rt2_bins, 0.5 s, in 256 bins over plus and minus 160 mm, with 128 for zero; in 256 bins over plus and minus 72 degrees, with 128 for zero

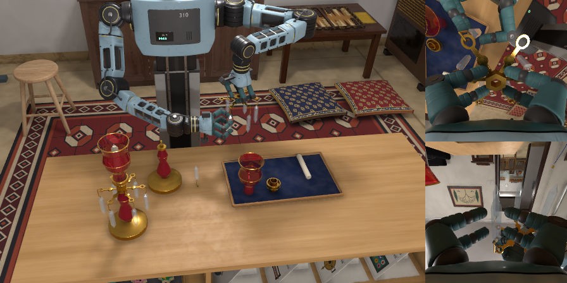R 416 203 202, 5 100 0, -100 5 0, 23, tips 19 -20 109, 19 19 109, -19 19 109, -19 -19 109. L 354 223 262, -4 -2 -100, -89 -45 5, 21, tips 19 18 109, 19 -19 109, -19 -18 109, -19 18 109. Base. Camera 1660 -7 1118, -78 8 -62, 10 100 1

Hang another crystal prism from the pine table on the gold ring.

0 127 104 128 128 128 128 202 128 128 128 128 128 128 128 128 128 128 127 129 128 128 128 128 128 128 241 128 128 128 128 128 128 128 128 128 128 128 128 128 128 128
